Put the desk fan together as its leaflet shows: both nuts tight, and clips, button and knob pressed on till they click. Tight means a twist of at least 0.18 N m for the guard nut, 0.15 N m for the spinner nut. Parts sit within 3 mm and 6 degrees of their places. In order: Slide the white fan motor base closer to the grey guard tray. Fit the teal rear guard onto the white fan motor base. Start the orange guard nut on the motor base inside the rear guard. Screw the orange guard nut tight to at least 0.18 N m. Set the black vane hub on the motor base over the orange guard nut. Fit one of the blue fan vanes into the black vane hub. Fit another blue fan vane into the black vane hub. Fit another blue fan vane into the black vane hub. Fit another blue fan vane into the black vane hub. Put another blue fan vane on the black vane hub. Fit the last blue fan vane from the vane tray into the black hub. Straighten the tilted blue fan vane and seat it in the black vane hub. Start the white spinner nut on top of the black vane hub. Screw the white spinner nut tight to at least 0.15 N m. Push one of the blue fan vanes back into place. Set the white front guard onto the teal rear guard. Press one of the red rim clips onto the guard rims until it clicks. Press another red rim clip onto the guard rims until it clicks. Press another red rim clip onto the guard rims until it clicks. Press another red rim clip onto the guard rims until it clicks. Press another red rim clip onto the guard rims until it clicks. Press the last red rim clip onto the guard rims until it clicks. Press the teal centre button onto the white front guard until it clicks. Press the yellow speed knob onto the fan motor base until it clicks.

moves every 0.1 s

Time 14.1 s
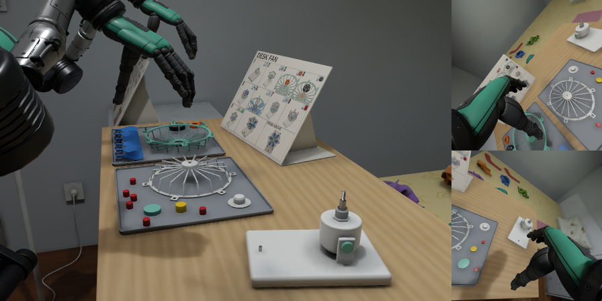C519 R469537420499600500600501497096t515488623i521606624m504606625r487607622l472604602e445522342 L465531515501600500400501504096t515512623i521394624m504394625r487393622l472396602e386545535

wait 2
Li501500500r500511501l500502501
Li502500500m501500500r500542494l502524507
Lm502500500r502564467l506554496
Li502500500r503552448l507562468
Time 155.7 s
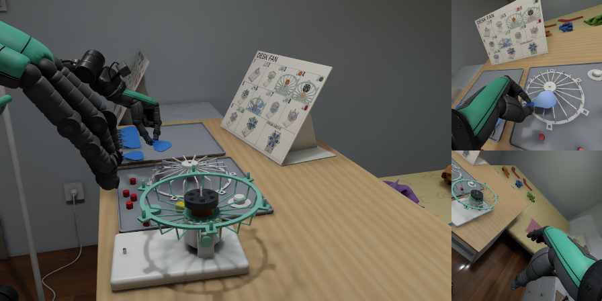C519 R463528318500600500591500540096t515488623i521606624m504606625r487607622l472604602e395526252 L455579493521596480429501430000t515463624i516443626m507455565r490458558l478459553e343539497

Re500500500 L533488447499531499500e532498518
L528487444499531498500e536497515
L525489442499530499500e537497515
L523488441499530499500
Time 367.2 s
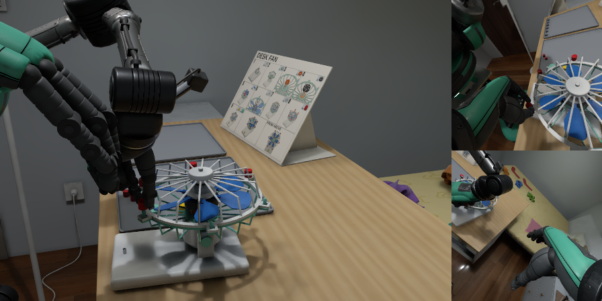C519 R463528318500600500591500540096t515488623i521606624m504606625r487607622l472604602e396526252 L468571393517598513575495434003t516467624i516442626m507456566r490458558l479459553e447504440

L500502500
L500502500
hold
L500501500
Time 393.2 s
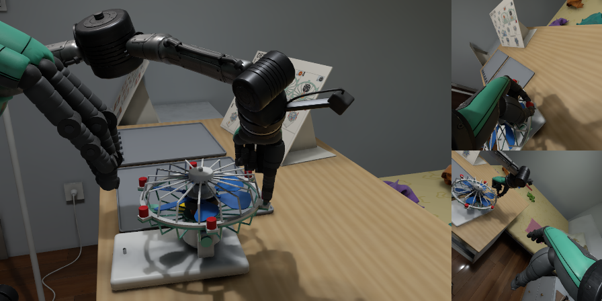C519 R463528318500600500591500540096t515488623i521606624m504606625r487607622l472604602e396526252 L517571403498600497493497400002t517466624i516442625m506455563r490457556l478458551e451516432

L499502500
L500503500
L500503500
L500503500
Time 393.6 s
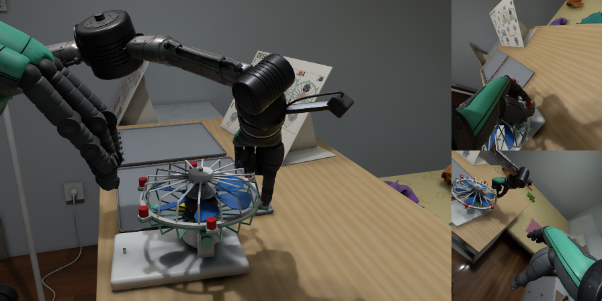C519 R463528318500600500591500540096t515488623i521606624m504606625r487607622l472604602e396526252 L517573403498600497493497400002t517466624i516442625m506455563r490457556l478458551e451517432

L500502500
L500502500t500489497
hold
L500501500
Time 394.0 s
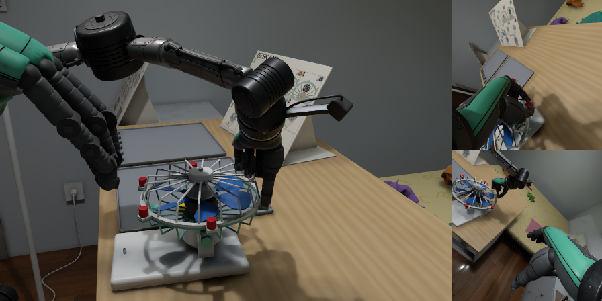C519 R463528318500600500591500540096t515488623i521606624m504606625r487607622l472604602e396526252 L517574403498600497493497400002t516466624i516442625m506455563r490457556l478458551e451517432

hold
hold
hold
L500501500t503484494i502515494
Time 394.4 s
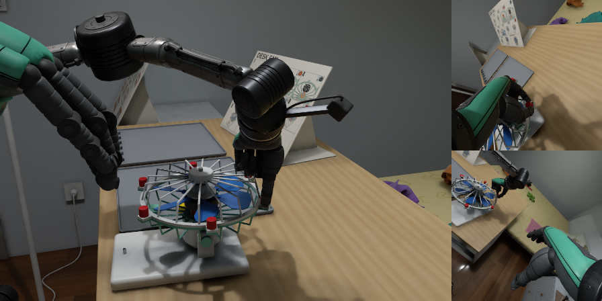C519 R463528318500600500591500540096t515488623i521606624m504606625r487607622l472604602e396526252 L517574403498600497493497400002t515466624i516442625m506455563r490457556l478458551e451517432

Lt503481493i503517493
L500502500i503518493
L500502500
hold
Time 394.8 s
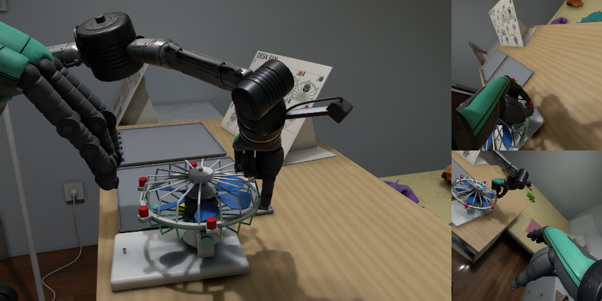C519 R462528318500600500591500540096t515488623i521606624m504606625r487607622l472604602e396526252 L517574403498600497493497400001t515465624i517442625m506455563r490457556l478458551e451517432

L500501500
L500500500
L500499500
L500498500
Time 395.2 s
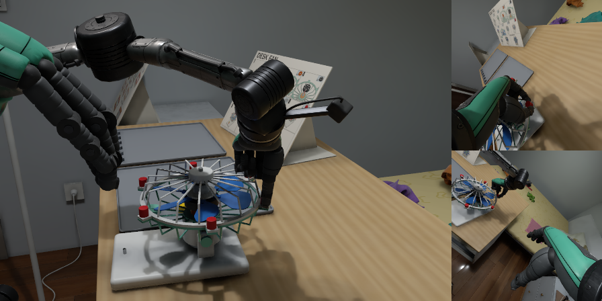C519 R463528318500600500591500540096t515488623i521606624m504606625r487607622l472604602e396526252 L517574403498600498493497400001t515465624i517442625m506455563r490457556l478458551e451517432

L500497500
hold
hold
hold
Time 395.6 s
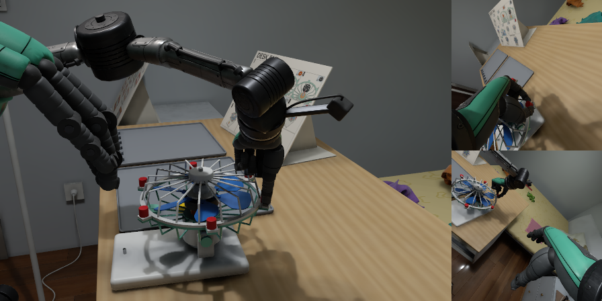C519 R463528318500600500591500540096t515488623i521606624m504606625r487607622l472604602e396526252 L517573403498600497493497400001t515465624i517442625m506455563r490457556l478458551e451517432

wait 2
L500501500
L500503500
L500505500
L500504500
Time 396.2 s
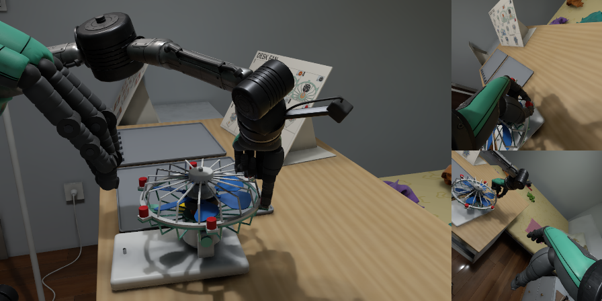C519 R462528318500600500591500540096t515488623i521606624m504606625r487607622l472604602e396526252 L517574403499600498493497400001t515465624i517442625m506455563r490457556l478458551e451518432

L500503500500500501500
hold
L500501500
L500499500
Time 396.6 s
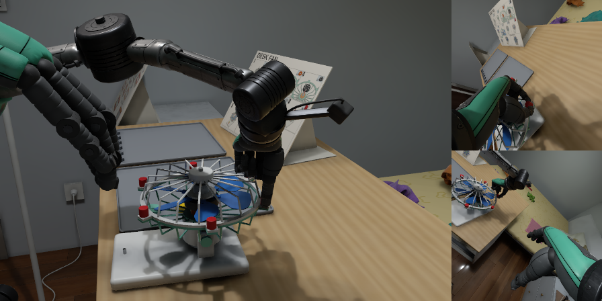C519 R462528318500600500591500540096t515488623i521606624m504606625r487607622l472604602e396526252 L517574403498600498493498400001t515465624i516442625m506455563r490457556l478458551e451518432

L500498500
L500496500
Lt504482493
hold
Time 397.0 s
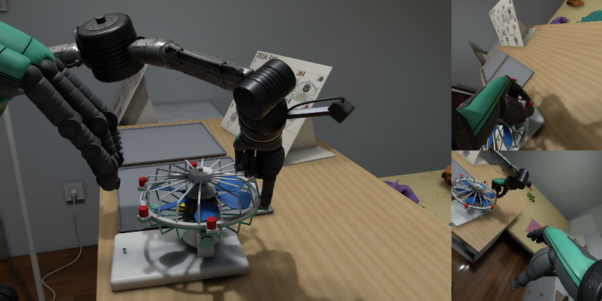C519 R463528318500600500591500540096t515488623i521606624m504606625r487607622l472604602e396526252 L517574403497600498493497400002t516465624i516442625m506455563r490457556l478458551e451518432

hold
hold
hold
L499499500
hold
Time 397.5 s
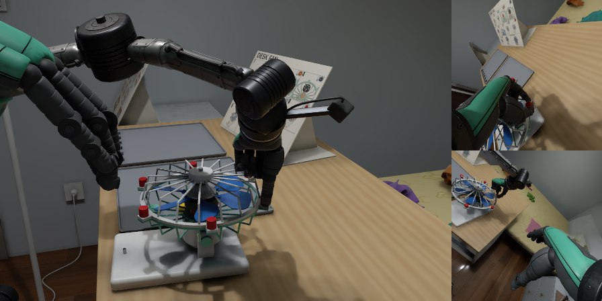C519 R463528318500600500591500540096t515488623i521606624m504606625r487607622l472604602e396526252 L517574403498600498493498400002t516465624i516442625m506455563r490457556l478458551e451518432

L500499500
L500499500
Lt502489496i501511496
Lt500498500i500502500
Lt500501500i500499500
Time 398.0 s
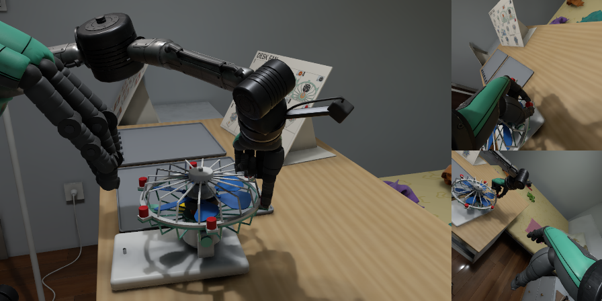C519 R463528318500600500591500540096t515488623i521606624m504606625r487607622l472604602e396526252 L517574403498600498493498400003t516466624i516441626m506455563r490457556l478458551e451518432

Lt500501500i500498500
Lt501501499i500498499
Lt501502500i500498500
Lt501503500i500497500
Lt500502500m500500501r500500501l500500501
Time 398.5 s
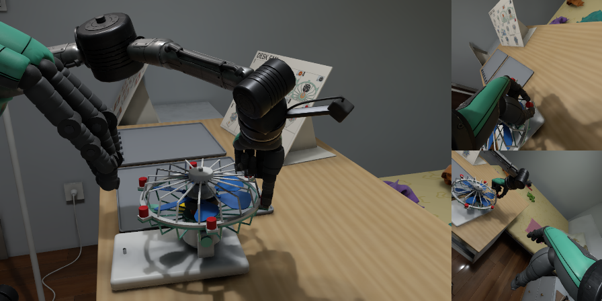C519 R463528318500600500591500540096t515488623i521606624m504606625r487607622l472604602e396526252 L517574403498600498493497400007t516469624i516438625m506455563r490457556l478458551e451518432

L500496500500501500500t499502500i499498500m500500502r500501502l501502503
L500486500500502500500m500501507r500502506l501503504
L500473500500508501500t499505500i499495500m500501505r500501504l500501503
L499458500500520500500t499510500i499490500m500502505l500501502
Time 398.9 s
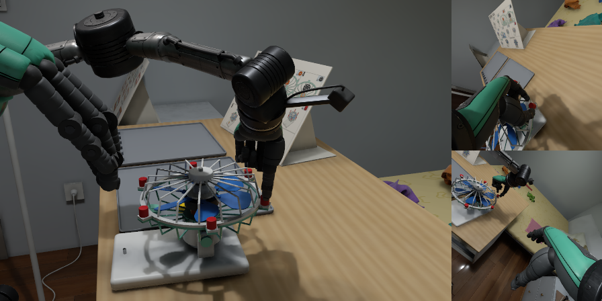C519 R463528317500600500591500540096t515488623i521606624m504606625r487607622l472604602e396526252 L517568403497600498488497401011t516471624i515435625m507456568r490459561l479460555e451515433

L495452504500531500500t500514500i500486500m500501504r500502503l500500502
L484459514500537499500t500511500r500502504e480467555
L473473523500540499500i500494500m500499504l500500502e474474568
L461489533500540500500l500500502e465488580
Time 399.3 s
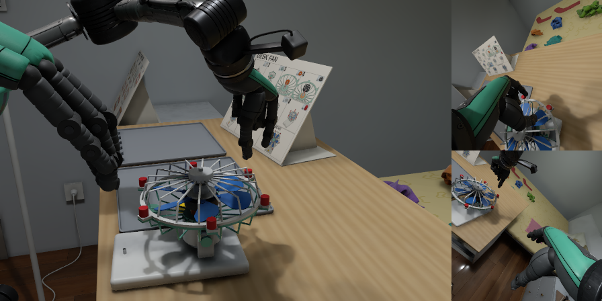C519 R463528317500600501591500540096t515488623i521606624m504606625r487607622l472604602e395526252 L511552408498600500442498419030t515485624i515421626m507457573r490461564l478460557e444503453

L453502539499540500500r500499501e456504585
L449508542499540500500r500499501l500500502e445515584
L448508542499541500500e435525577
L447509541500541501500l501500501
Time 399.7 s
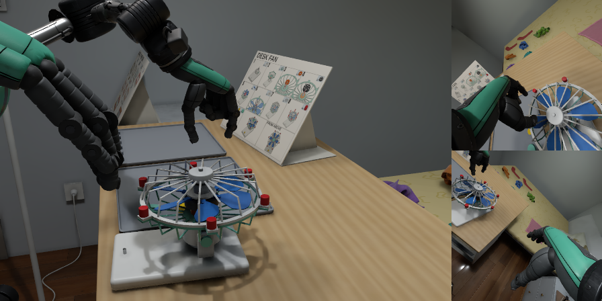C519 R463528318500600501591500540096t515488623i521606624m504606625r487607622l472604602e396526252 L492554425499600500407499464032t515485624i515421626m507457574r490460566l478461559e423508488

L447509542500540501500
L448512542499541501500
L451516541499543501500
L458526535499544501500
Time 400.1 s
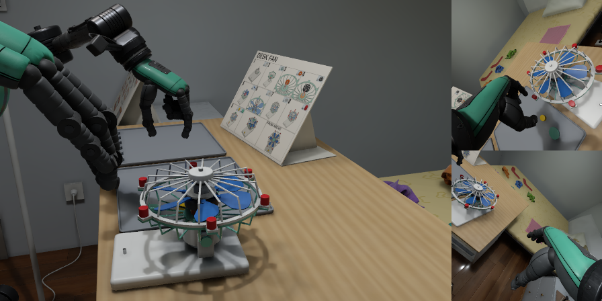C519 R463528318500600501591500540096t515488623i521606624m504606625r487607622l472604602e396526252 L470559442500600500403500523032t515485624i515421626m507457574r490460566l479460559e388529506

L467537528499545501500
L479549519499544502500e466523497
L489556511499541502500e490511498
L495549505499533501500
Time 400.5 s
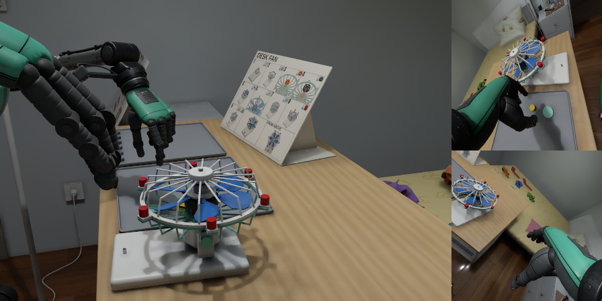C519 R462528318500600500591500540096t515488623i521606624m504606625r487607622l472604602e396526252 L461574450500600499429501570032t515485624i515421626m507457574r490460566l479460559e373540506

L498535503499523501500
L499519501500512500500
L500506500500504500500
hold
